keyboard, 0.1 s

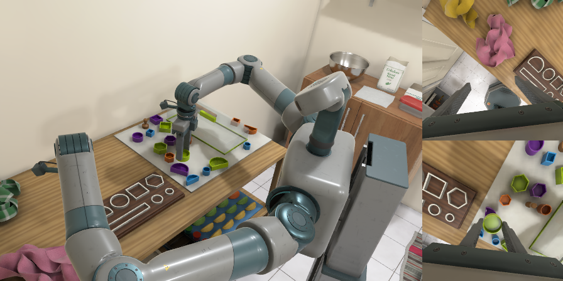R -9 923 1209, 1 100 0, 36 -1 93, 54. L -239 797 679, 1 100 0, -13 0 99, 128. Base. Camera 1023, 6 58 81, 99 -11 0

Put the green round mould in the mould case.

R> a16 s17 x10
